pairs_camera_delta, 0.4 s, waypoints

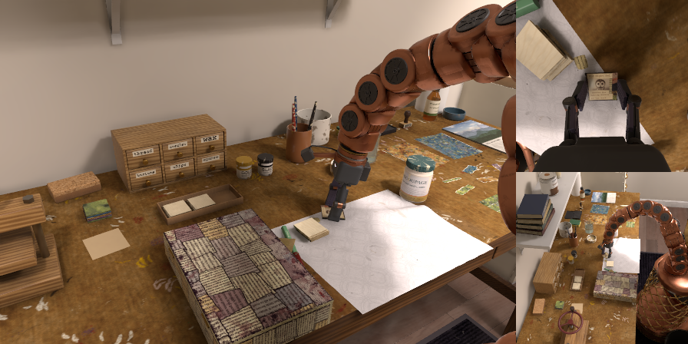R 174 84 914, -19 86 48, 5 -47 88, 51. Camera 1273, 2 -88 -48

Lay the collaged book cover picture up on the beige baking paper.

position x=-10 y=-39 z=-24 rotation rx=+0.1 ry=+0.2 rz=+0.1 grip=-10
